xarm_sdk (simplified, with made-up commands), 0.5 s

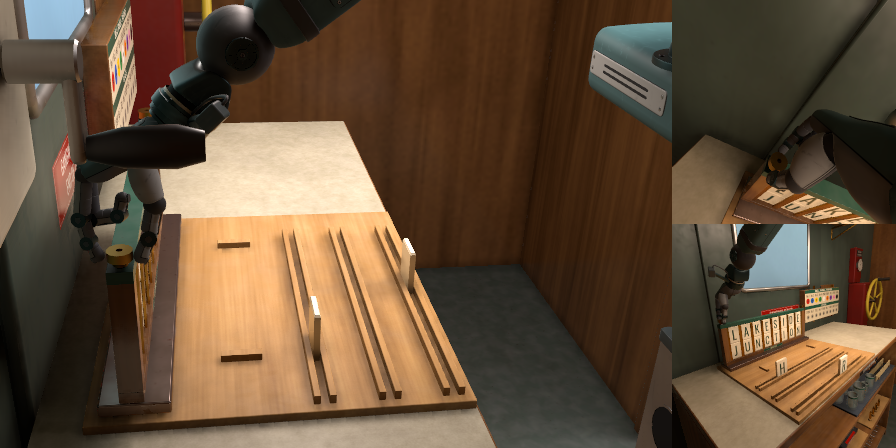R -66 764 210, -23 5 -97, 16 99 1, 17, tips 12 23 125, 16 66 126, 7 44 68. Base. Camera -822 661 597, 89 -14 -43, -14 -99 3
arm.set_servo_cartesian([-65.8, 764.2, 209.5, 179.1, -13.4, 170.9])
arm.set_gripper_position(150)
arm.move_thumb(12.4, 23.1, 124.5)
arm.move_index(15.8, 66.2, 125.6)
arm.move_middle(6.6, 43.7, 68.0)
base.move(0.0, 0.0, 0.0)

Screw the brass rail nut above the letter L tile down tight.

arm.set_servo_cartesian([-69.0, 761.9, 209.7, 179.0, 27.4, 220.7])
arm.set_gripper_position(108)
arm.move_thumb(15.0, 27.9, 124.5)
arm.move_index(15.5, 65.4, 125.7)
arm.move_middle(6.6, 43.5, 73.9)
base.move(0.1, 0.0, 0.0)
